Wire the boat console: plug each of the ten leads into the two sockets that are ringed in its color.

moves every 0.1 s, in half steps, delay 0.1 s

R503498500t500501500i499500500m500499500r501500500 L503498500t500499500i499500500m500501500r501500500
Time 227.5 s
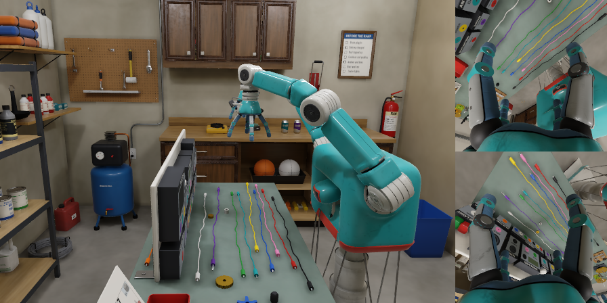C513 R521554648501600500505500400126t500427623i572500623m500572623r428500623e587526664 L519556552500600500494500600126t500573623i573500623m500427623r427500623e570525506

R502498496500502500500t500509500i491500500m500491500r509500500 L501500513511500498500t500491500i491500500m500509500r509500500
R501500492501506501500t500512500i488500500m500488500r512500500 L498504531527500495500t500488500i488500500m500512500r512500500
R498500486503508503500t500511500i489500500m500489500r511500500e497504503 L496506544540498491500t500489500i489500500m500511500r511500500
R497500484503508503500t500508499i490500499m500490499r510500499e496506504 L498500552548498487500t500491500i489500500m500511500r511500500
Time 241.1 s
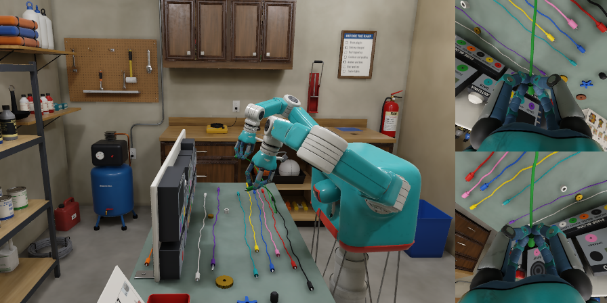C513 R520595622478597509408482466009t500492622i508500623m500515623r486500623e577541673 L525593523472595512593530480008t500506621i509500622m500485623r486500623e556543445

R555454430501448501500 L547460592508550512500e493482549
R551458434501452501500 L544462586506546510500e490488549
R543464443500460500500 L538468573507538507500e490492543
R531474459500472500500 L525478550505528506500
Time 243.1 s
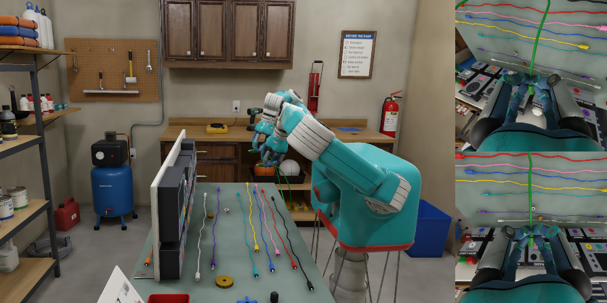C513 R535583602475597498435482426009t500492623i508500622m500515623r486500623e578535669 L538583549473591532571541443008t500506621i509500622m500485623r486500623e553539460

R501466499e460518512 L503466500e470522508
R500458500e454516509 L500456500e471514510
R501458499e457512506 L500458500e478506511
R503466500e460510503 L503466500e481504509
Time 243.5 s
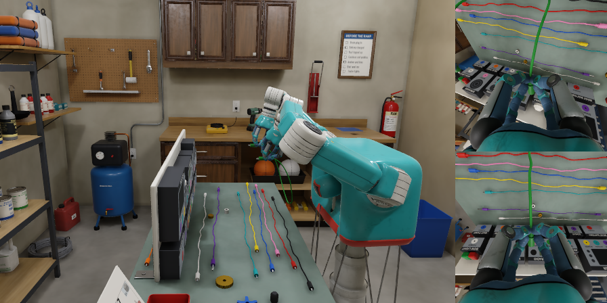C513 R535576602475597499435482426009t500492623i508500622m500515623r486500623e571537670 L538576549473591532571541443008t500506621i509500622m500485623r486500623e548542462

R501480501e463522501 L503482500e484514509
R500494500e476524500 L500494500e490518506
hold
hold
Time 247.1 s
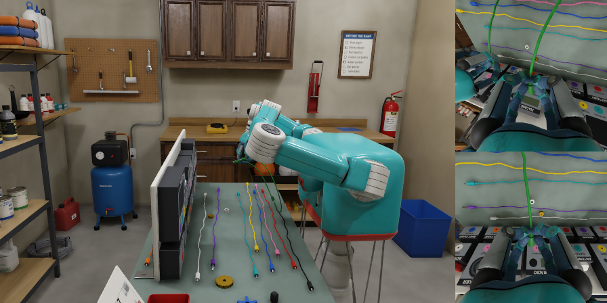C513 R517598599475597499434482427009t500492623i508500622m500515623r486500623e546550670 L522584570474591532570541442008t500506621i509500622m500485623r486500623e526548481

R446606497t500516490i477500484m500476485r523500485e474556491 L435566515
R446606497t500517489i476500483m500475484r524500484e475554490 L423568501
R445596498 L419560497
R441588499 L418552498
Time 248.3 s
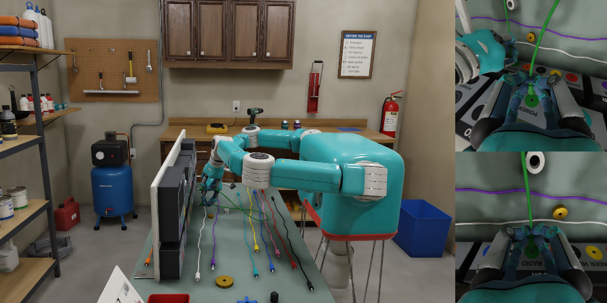C513 R479645598475597499434482427009t500492622i508500622m500515623r486500623e530578659 L480616571474591532570541442008t500506621i509500622m500485623r486500623e523570488

R499504499 L499504501
hold
hold
hold
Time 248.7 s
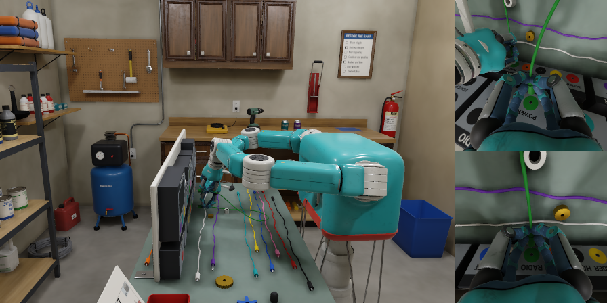C513 R479646597475597499434482427009t500492623i508500622m500515623r486500623e530580658 L479618571474591532570541442008t500506621i509500622m500485623r486500623e523571488

R501496501
hold
hold
hold
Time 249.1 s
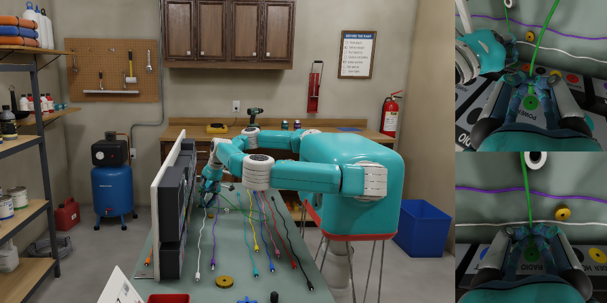C513 R479646598475597499434482427009t500492623i508500622m500515623r486500623e530580658 L479618571474591532570541442008t500506621i509500622m500485623r486500623e523571488

R500496500 L497496500
R496492498499502499500 L493494498
R492488497500502497500 L486492499500502500500
R490486498 L480490499499504501500
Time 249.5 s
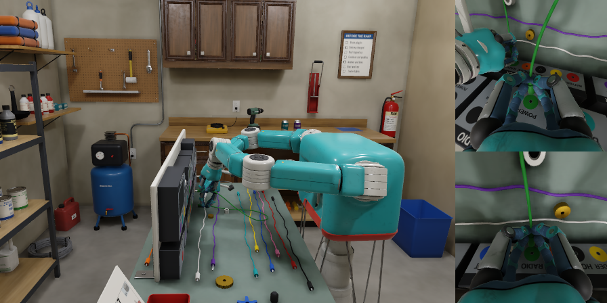C513 R478645597476597499433482427009t500492623i508500622m500515623r486500623e530580658 L478617571474591532570541441008t500506621i509500622m500485623r486500623e523571488

R487490501500500497500 L480492499
R486492499 L483492499
R486494499 L484494500
R486494499 L486496499
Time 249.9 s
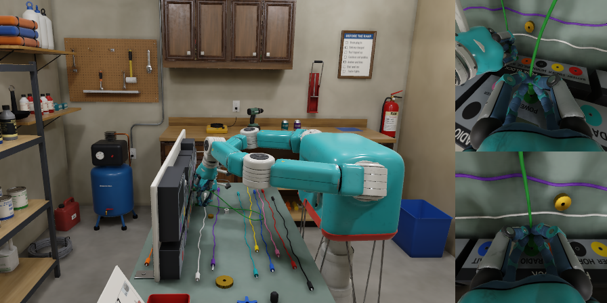C513 R475644597477597499433484427009t500492623i508500622m500515623r486500623e528579656 L473616571474591532569541440008t500506621i509500622m500485623r486500623e523571491

R484494500 L485498498
R482494500 L479496497t500490494i483500489m500521488r519500489
R477494499t500513492i480500487m500479488r520500488 L475498496t500489493i480500487m500523486r522500487
R476496500t500515490i478500485m500477485r522500486 L472500495t500487491i478500485m500525484r524500485
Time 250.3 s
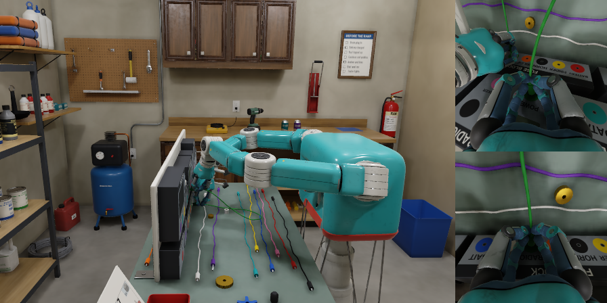C513 R472643597478598499433484427010t500492623i509500623m500515623r486500623e527579654 L471616571475591532569540440008t500506621i509500622m500485623r486500623e524571493

R474496501t500517489i476500483m500475484r525500484 L472500495t500486491i477500484m500526483r525500484
R479498500m500475483 L473500497
R479496500 L472500495
L472500495501498504500
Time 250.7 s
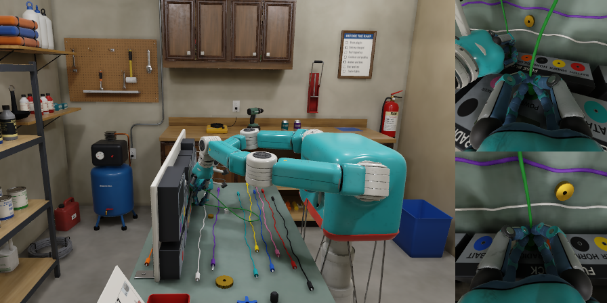C513 R471643597478598499433485427009t500492623i508500622m500515623r486500623e527580652 L470616571475592532569540439008t500506621i509500622m500485623r486500623e524572495

hold
hold
R489496502 L485500498
R499496501e504492507 L496498498
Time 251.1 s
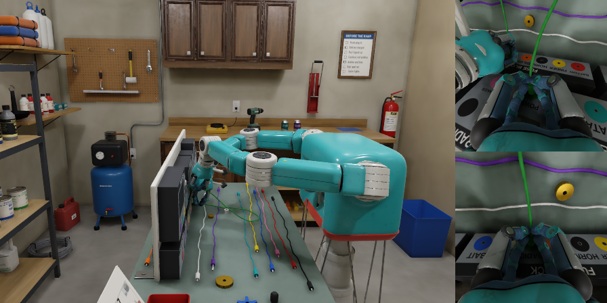C513 R471643597478598500433485427009t500492623i508500622m500515623r486500623e526580652 L470616571475591532569540439008t500506621i509500622m500485623r486500623e524572495

R503496500e502492506 L503498500
R506498500e504494507 L507498499
L507496499
Rt500511493i483500489m500481489r518500489 Lt500489493i481500488m500523486r521500487
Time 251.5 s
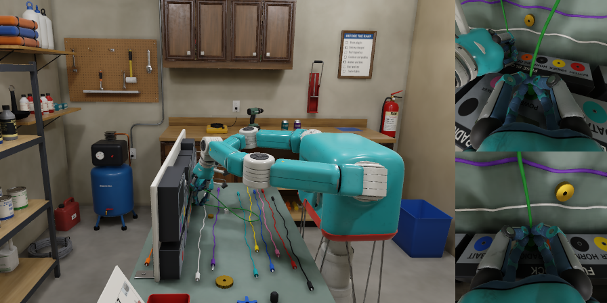C513 R471643597477597499433484427009t500492622i508500622m500515623r486500623e527578653 L471616570473591532569541440008t500506621i508500622m500485623r486500623e524572492

Lt500488492i479500486m500526484r524500485
L506498500t500487491i478500485m500527483r525500484
Rt500513493i481500489m500480489r519500489 Li478500484
Rt500511493i483500489m500482489r517500490 Li478500485m500526483r524500484
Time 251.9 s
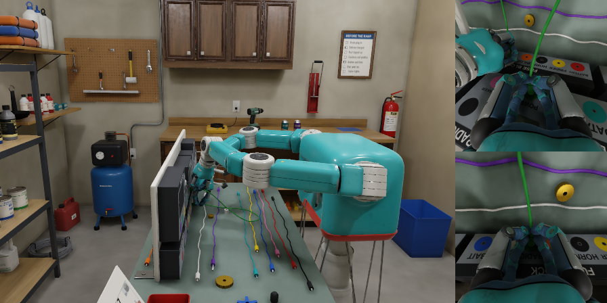C513 R471643597477597499433484427009t500492622i508500622m500515623r486500623e527578654 L471616570473591532569541440008t500506621i508500622m500485623r487500623e524571492

Rt500506496i490500493m500487493r512500493 L504496502t500494495i486500490m500519488r517500489
R503498500t500494499i503500498m500499498r501500498 L503496500t500506500i501500498m500505496r503500497
Rt500487501i513500501m500506500r493500500 Lt500515502i513500501m500495499r493500500
Rt500486501i514500501m500508500r492500500 Lt500517503i515500502m500493500r491500501
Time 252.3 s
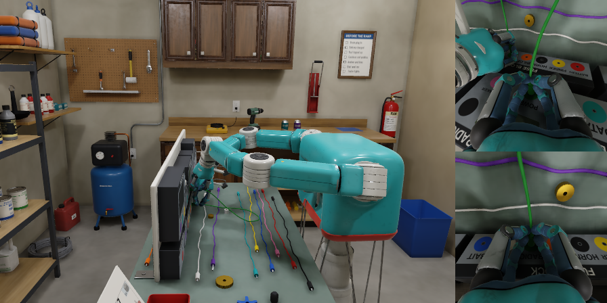C513 R471644597477597499433484427012t500490622i510500622m500515623r485500622e527578654 L471616570473591532569541440010t500508621i509500621m500484623r486500622e524571492

Rt500488501i514500502m500508501r491500501 Lt500516502i515500502m500492501r490500501
R501496501t500495500i507500501r495500501 Lt500506501i508500501m500495501r494500501
R501494501t500499500i502500500m500502500r498500500 L501494499t500501500i502500500r498500500
R504488499 L506488498t500498500
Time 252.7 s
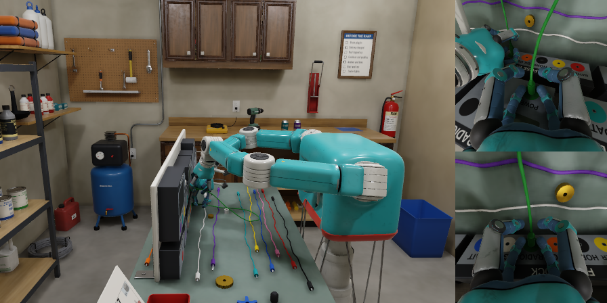C513 R471644597477597499433484427033t500477623i523500623m500523623r477500623e527578654 L471616571473591532569541440033t500524623i524500623m500478623r477500623e524571492

R510480499500502500500t500501500m500499500r501500500 L513480494r501500500
R518474500500504500500 L522476491500498500500
R538472501500508500500 L543474494499492499500e496476477
R556472503499512501500 L564474494497486497500e497472476
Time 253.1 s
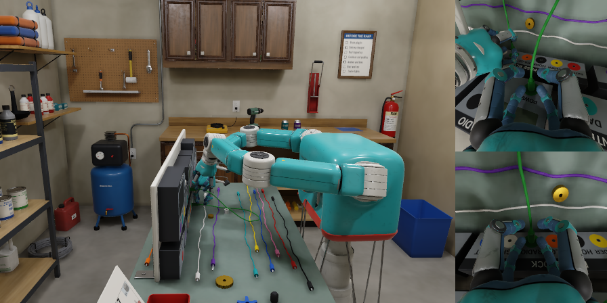C513 R474640597477597500431484429031t500478623i523500623m500522623r478500623e528577655 L475612569473591532570541441032t500523623i523500623m500477623r477500623e523570490

R570476513499522501500 L573482483498478494500e498476467
R574482526500532500500 L571494469496468493500
R555484547500538500500 L549508443495458491500
R534490569499544499500 L526518421494452490500
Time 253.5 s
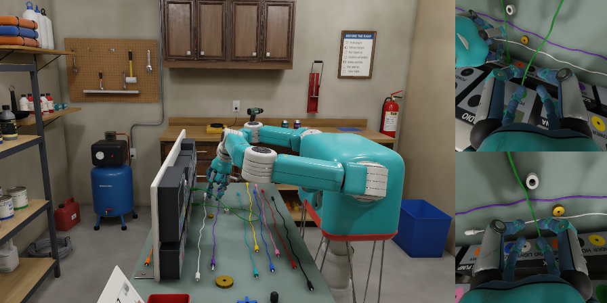C513 R489635601477597504419483443031t500478623i523500623m500522623r478500623e533573662 L489610564471593524582537455031t500523623i523500623m500477623r478500623e523564483

R516494585499550499500 L510528406492448488500
R504494592499554499500 L500532398492446488500
R500496599499554499500 L496534396494444487500
R500494599499554499500 L496534396494444487500e506506441
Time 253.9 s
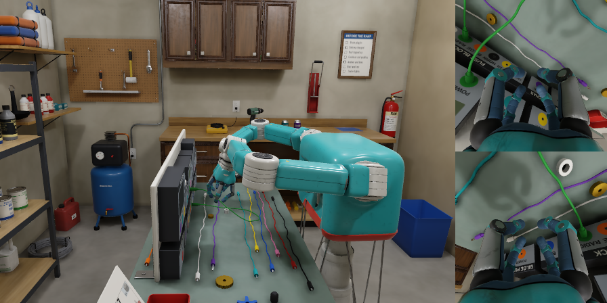C513 R491634621481598511404484479031t500478623i523500623m500522623r478500623e542571672 L491617542473596507596528490031t500523623i523500623m500477623r478500623e522565470

R500494599499554499500 L498534395491444487500
R500496599500554500500e534486523 L496534394491444487500
R501498601500554500500e536484522 L495536395492444488500
R500498596499552499500 L496536399492446488500
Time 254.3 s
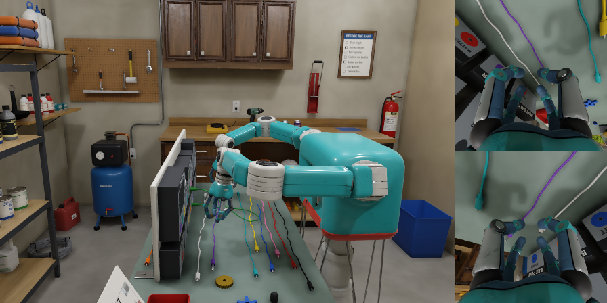C513 R491634643488598517403485520031t500478623i523500623m500522623r478500623e551568679 L490625518483598492593519530031t500523623i523500623m500477623r478500623e524567457

R500504591499550499500 L497538409494450490500
R499510584500548500500 L495538419493454493500
R501518571501540499500 L498540435493462493500
R502520554500532500500 L499534450496470493500
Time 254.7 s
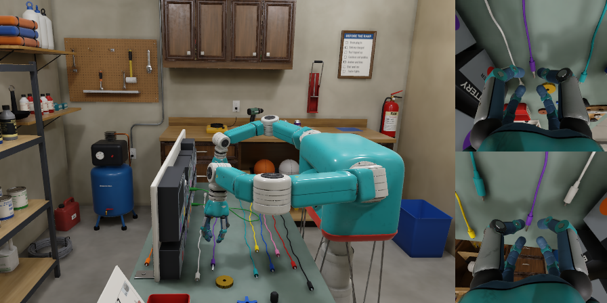C513 R490636662496598519417486554031t500478623i523500623m500522623r478500623e556568682 L490634499495598483577515562031t500523623i523500623m500477623r478500623e528572446

R502516536500522500500 L499524466498478494500
R500508521500514500500 L500512482497488497500
L502504493
R503500503 L501500499500498500500
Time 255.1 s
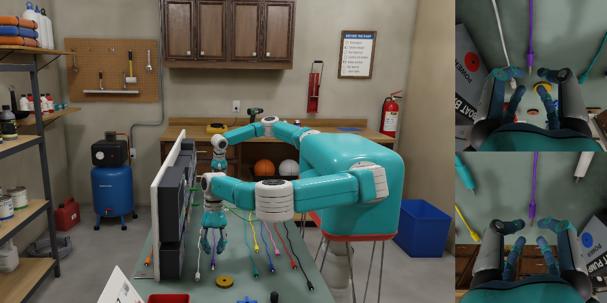C513 R490639670500598520426486566031t500478623i523500623m500522623r478500623e557569683 L490639492501598480568514572031t500523623i523500623m500477623r478500623e529576443

hold
hold
hold
R500502494500502500500 L501502507499502501500
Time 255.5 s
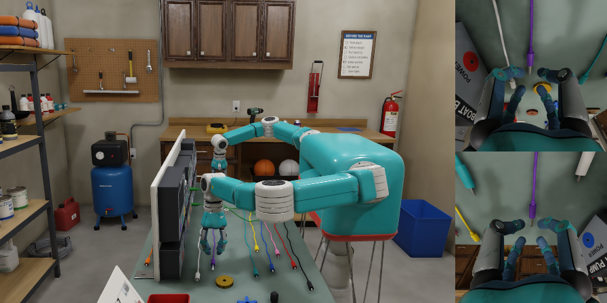C513 R490640670499598520426486566031t500478623i523500623m500522623r478500623e557569683 L490640492501598481568513572031t500523623i523500623m500477623r478500623e529576443

R499510487 L502508514
R500520479500504500500 L501518523500502500500
R500530473500506500500 L498528528500504500500
R499534477 L498534525
